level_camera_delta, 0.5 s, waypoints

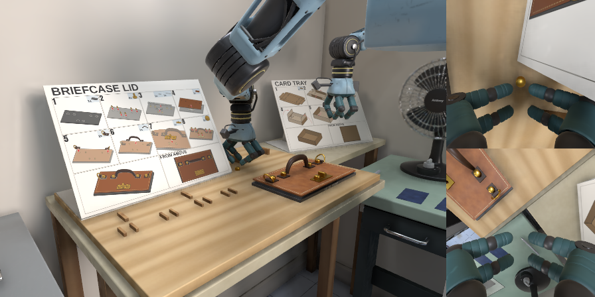R 360 165 948, 0 100 0, -6 0 100, 19, tips 19 -17 109, 19 18 109, -19 18 109, -19 -18 109. L 51 286 881, 0 100 0, -79 0 62, 19, tips 19 18 109, 19 -18 109, -19 -18 109, -19 18 109. Base. Camera 314, 0 26 97, 100 1 0

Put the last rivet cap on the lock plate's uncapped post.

R500500500500500500501t500500500i500500500m500499500r500500500 L499518500500500500501t500500500i500500500m500500500r500500500 B500500500
